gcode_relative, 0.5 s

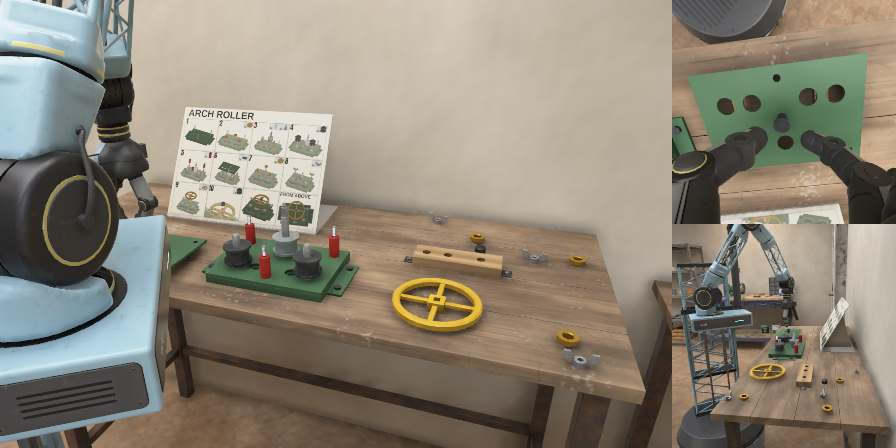R 80 520 97, 1 0 -100, -71 70 0, 35, tips 0 -30 176, 30 125 157, 0 28 178, -30 121 160. Base. Camera 244 -537 510, 24 88 -40, 96 -27 -1

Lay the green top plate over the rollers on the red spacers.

G91 G1 X0.2 Y-0.2 Z-6.4 A0.0 B0.0 C0.0 S34.5
